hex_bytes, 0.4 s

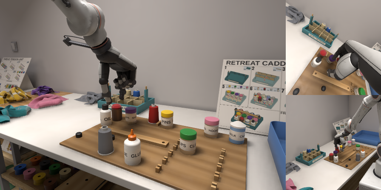R -105 164 663, 0 100 0, 53 0 85, 30, tips 21 31 177, 22 102 178, 9 61 105, -14 57 94, -30 56 85. Base. Camera 298, 0 23 97, 100 1 0

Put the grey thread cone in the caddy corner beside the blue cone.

5CE4157E97F27E7595C83800800800800800800800800800800800800800800800800800800
